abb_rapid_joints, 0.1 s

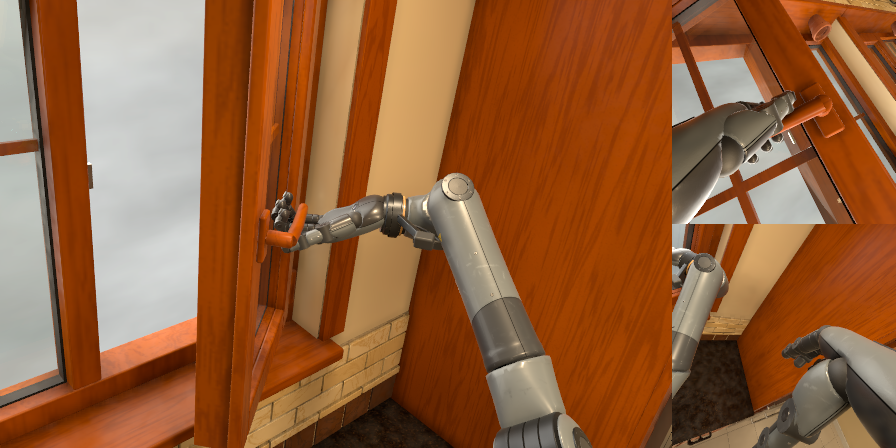R joints 161 25 -95 37 123 -107 48, 434 58 1854, 0 0 -100, 100 0 0, 96, tips 17 -13 122, 29 106 123, 6 107 125, -18 107 121. L joints 101 13 64 38 48 70 61, 668 515 1730, -7 81 58, -12 -58 81, 0, tips 67 -95 79, 27 -81 105, 6 -85 111, -16 -79 105. Torso joints 943. Camera -84 474 2054, 90 -3 -44, 3 -99 12
T_ROB_R: MoveAbsJ [160.8,24.8,-95.2,37.4,123.2,-106.9,47.8], vmax, fine, tool0;
T_ROB_R: g_MoveTo 96.0;
T_ROB_R: Set_thumb [16.8,-12.7,121.9];
T_ROB_R: Set_index [29.1,106.0,123.5];
T_ROB_R: Set_middle [5.6,107.0,124.6];
T_ROB_R: Set_ring [-18.0,106.8,121.1];
T_ROB_L: MoveAbsJ [101.3,13.0,63.6,38.2,48.3,69.9,61.0], vmax, fine, tool0;
T_ROB_L: g_MoveTo 0.0;
T_ROB_L: Set_thumb [67.3,-95.1,79.2];
T_ROB_L: Set_index [27.2,-80.8,104.6];
T_ROB_L: Set_middle [5.6,-84.9,110.5];
T_ROB_L: Set_ring [-15.8,-78.7,105.5];
Set_torso [943.1];

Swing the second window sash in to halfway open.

T_ROB_R: MoveAbsJ [160.7,24.6,-95.2,37.2,123.2,-106.8,47.8], vmax, fine, tool0;
T_ROB_L: MoveAbsJ [100.1,13.5,63.8,38.1,48.6,69.2,62.0], vmax, fine, tool0;
T_ROB_L: Set_thumb [66.6,-95.4,79.2];
T_ROB_L: Set_index [27.3,-80.4,104.0];
T_ROB_L: Set_middle [5.6,-85.1,110.6];
T_ROB_L: Set_ring [-15.6,-78.2,105.6];
